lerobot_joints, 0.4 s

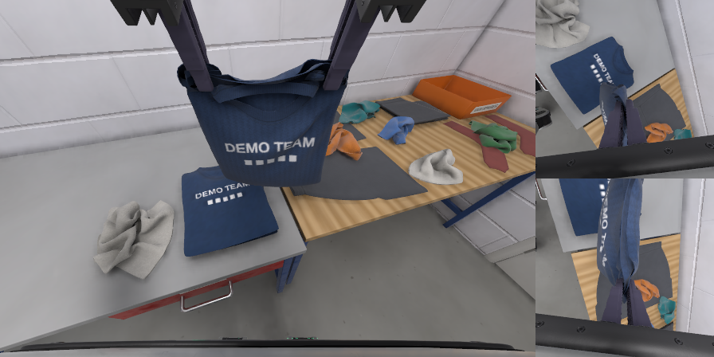R joints 133 30 -93 97 -73 94 -22, 467 -106 1221, 42 0 -91, 91 0 42, 9. L joints 124 29 -81 98 100 -102 -19, 465 102 1219, 42 0 -91, 91 0 42, 7. Torso joints 360. Base. Head 0 48. Camera 149 -1 1328, 67 0 -74, 0 -100 0
{"right_j1.pos": 133.4, "right_j2.pos": 29.5, "right_j3.pos": -92.9, "right_j4.pos": 97.2, "right_j5.pos": -72.9, "right_j6.pos": 94.2, "right_j7.pos": -22.2, "right_grip.pos": 7, "left_j1.pos": 124.2, "left_j2.pos": 28.6, "left_j3.pos": -80.9, "left_j4.pos": 97.7, "left_j5.pos": 100.2, "left_j6.pos": -102.3, "left_j7.pos": -19.3, "left_grip.pos": 6, "t1.pos": 360.4, "forward.pos": 0.0, "left.pos": 0.0, "turn_left.pos": 0.0, "pan.pos": -0.1, "tilt.pos": 48.1}

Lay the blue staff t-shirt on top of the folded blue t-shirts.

{"right_j1.pos": 133.5, "right_j2.pos": 29.7, "right_j3.pos": -92.8, "right_j4.pos": 97.5, "right_j5.pos": -72.9, "right_j6.pos": 94.1, "right_j7.pos": -22.2, "right_grip.pos": 4, "left_j1.pos": 124.4, "left_j2.pos": 28.3, "left_j3.pos": -80.9, "left_j4.pos": 97.6, "left_j5.pos": 100.3, "left_j6.pos": -102.5, "left_j7.pos": -19.0, "left_grip.pos": 5, "t1.pos": 360.5, "forward.pos": 26.9, "left.pos": 2.7, "turn_left.pos": 9.7, "pan.pos": -0.1, "tilt.pos": 48.1}
